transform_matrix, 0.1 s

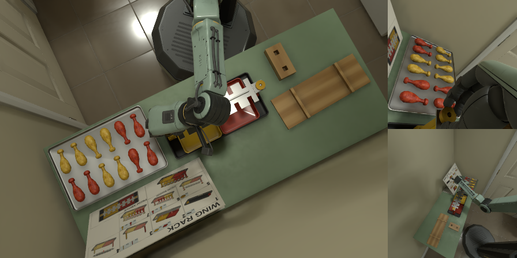R 639 75 1017, 1 0 -100, 32 -95 1, 21, tips 18 36 149, 31 77 150, 8 74 150, -14 52 67. Base. Camera 720 199 2028, -11 -5 -99, -31 95 -1
matrix: 0.946 0.325 0.005 0.639 0.325 -0.946 -0.004 0.075 0.004 0.005 -1.000 1.017; gripper: 0.021; thumb: 0.018 0.036 0.149; index: 0.031 0.077 0.150; middle: 0.008 0.074 0.150; ring: -0.014 0.052 0.067
base: 0.000 0.000 0.000

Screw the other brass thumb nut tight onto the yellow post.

matrix: 0.945 0.328 0.003 0.641 0.328 -0.945 -0.005 0.076 0.001 0.006 -1.000 1.018; gripper: 0.006; thumb: 0.021 0.044 0.147; index: 0.030 0.073 0.149; middle: 0.008 0.072 0.148
